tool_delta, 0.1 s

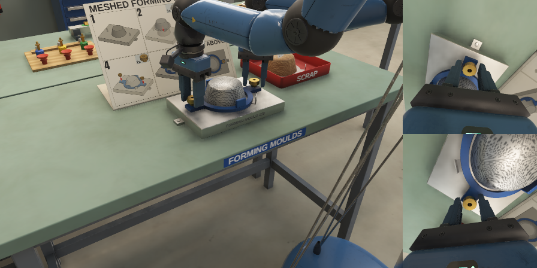R 143 418 911, 0 100 0, -98 0 19, 39. L -32 417 806, 0 100 0, -68 0 73, 39. Base. Camera 478, -1 55 84, 100 2 0

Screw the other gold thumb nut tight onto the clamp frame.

R500500500500500444500 L500500500500500444500 B500500500
